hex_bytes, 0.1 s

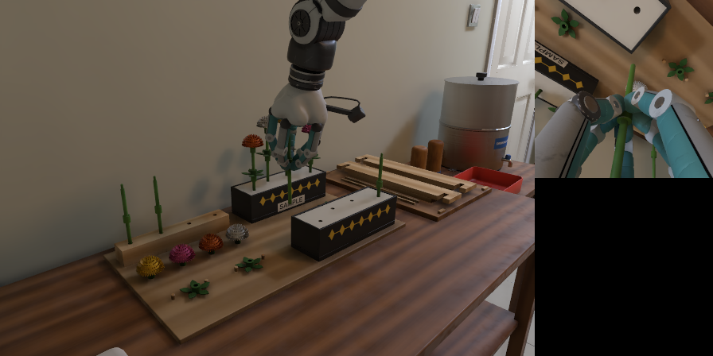R 40 241 752, -15 97 20, -92 -7 -38, 8, tips 0 -10 147, 11 -4 147, 8 11 147, -8 10 147, -11 -3 146. Base. Camera 441, -1 34 94, 100 2 0

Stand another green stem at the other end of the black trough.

87E75B80C80481C7FFFFF800800800800800800800800800800800800800800800800800800
